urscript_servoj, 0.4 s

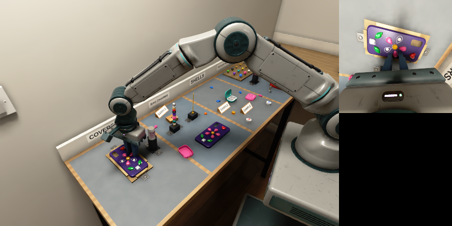R joints -21 52 9 74 -9 54 -61, 621 285 28, 0 0 -100, 100 7 0, 17. Torso joints 523. Base. Camera 205 657 611, 44 -66 -61, -85 -53 -4
servoj([-0.3736, 0.9161, 0.1641, 1.2912, -0.1579, 0.9436, -1.0719])
rq_move(216)
set_torso([0.523])
set_base([0.000, 0.000, 0.0000])

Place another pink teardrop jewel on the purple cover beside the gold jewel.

servoj([-0.3467, 0.8864, 0.1734, 1.2468, -0.1547, 1.0182, -1.1053])
set_base([0.000, 0.000, 0.0001])
